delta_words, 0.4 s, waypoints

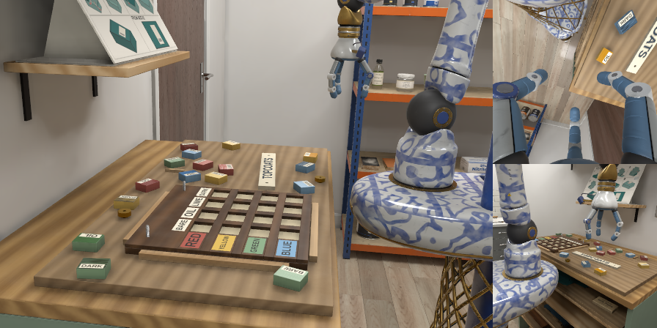R 284 204 1443, 1 100 -1, -95 1 31, 80, tips 0 -53 147, 40 23 147, -39 23 147. Base. Camera 418, 1 28 96, 100 -3 0

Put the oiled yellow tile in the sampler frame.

R left 49 down 65 near 20 tipaway 1 cw 46 close 23t500517500i491495500m509495500
